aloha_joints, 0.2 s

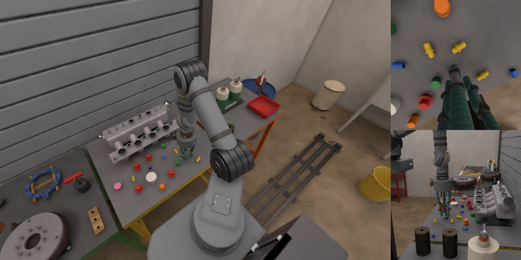R joints 55 -47 53 125 58 3 -77, 450 -161 883, 3 3 -100, 17 -98 -3, 30. Torso joints 886. Base. Camera 2 122 1717, 52 -40 -76, -61 -79 0
[0.962, -0.822, 0.920, 2.177, 1.009, 0.047, -1.346, 0.24, 0.886, 0.000, 0.000, 0.000]

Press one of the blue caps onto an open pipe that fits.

[1.038, -0.907, 0.963, 2.134, 1.022, 0.046, -1.349, 0.24, 0.886, 0.000, 0.000, 0.000]
